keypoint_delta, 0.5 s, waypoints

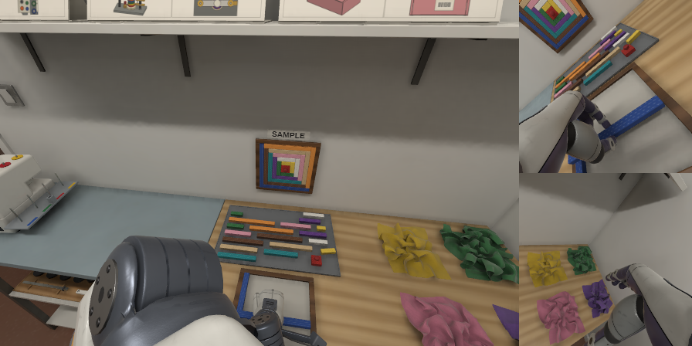R 448 217 224, 0 100 0, 86 0 52, 96, tips 15 -12 123, 21 106 124, 4 106 125, -13 107 122, -28 104 102. L 40 679 265, 1 100 5, -14 5 -99, 5, tips 16 -33 124, 16 -61 125, 6 -45 63, -10 -43 56, -22 -42 51. Base. Camera 739, 0 58 81, 100 0 0

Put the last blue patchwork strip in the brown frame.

R500500500 L499513455501500503500501493t500489497i502511497m500501501r500500500l500500500
